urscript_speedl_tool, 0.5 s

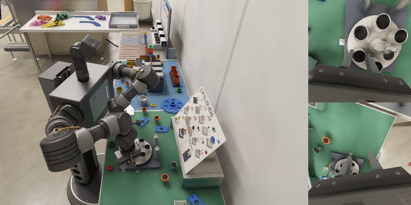R -93 852 555, 0 100 0, -84 0 -54, 46. L -107 999 826, 27 96 0, -5 1 -100, 37. Base. Camera 1869, 2 64 77, 100 -3 0

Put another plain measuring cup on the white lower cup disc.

speedl(in_tool([0.000, 0.000, 0.000, 0.00, 0.00, 0.00]), a=5) # right
rq_move(148) # right
speedl(in_tool([-0.002, -0.008, -0.001, 0.00, 0.00, 0.00]), a=5) # left
rq_move(193) # left
set_base([0.000, 0.000, 0.000])
